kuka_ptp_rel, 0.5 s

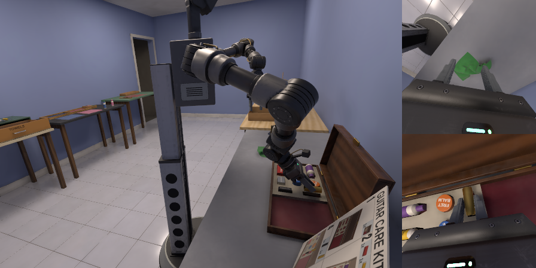R joints 69 43 -130 108 -6 -69 -43, 501 -331 56, 66 -21 -72, -30 -95 -1, 23. L joints 109 41 -125 132 -64 -4 101, 400 280 252, 0 0 -100, 97 26 0, 59. Torso joints 894. Base. Camera 125 -1067 546, -7 95 -32, 100 5 -6

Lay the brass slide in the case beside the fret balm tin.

R: PTP_REL {A1 -0.53, A2 -0.73, A3 -0.77, A4 -1.06, A5 2.01, A6 0.10, A7 -1.51}
R: GRIP(0.1)
L: PTP_REL {A1 -0.01, A2 0.05, A3 -0.01, A4 -0.11, A5 0.01, A6 0.06, A7 -0.15}
